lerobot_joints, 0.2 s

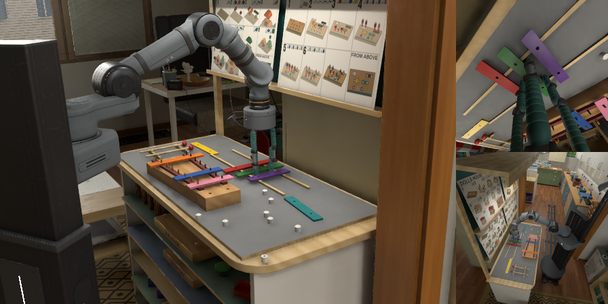R joints 14 19 59 79 -13 48 -11, 583 -283 31, 0 0 -100, -57 -82 0, 52. Torso joints 765. Base. Camera -839 -883 586, 85 43 -31, 44 -90 -4
{"j1.pos": 14.1, "j2.pos": 19.4, "j3.pos": 59.3, "j4.pos": 79.4, "j5.pos": -12.6, "j6.pos": 48.2, "j7.pos": -11.3, "grip.pos": 41, "t1.pos": 764.8, "forward.pos": 0.0, "left.pos": 0.0, "turn_left.pos": 0.0}

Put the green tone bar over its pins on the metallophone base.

{"j1.pos": 13.7, "j2.pos": 19.5, "j3.pos": 59.2, "j4.pos": 79.6, "j5.pos": -13.2, "j6.pos": 47.9, "j7.pos": -10.4, "grip.pos": 26, "t1.pos": 764.8, "forward.pos": 0.0, "left.pos": 0.0, "turn_left.pos": 0.0}
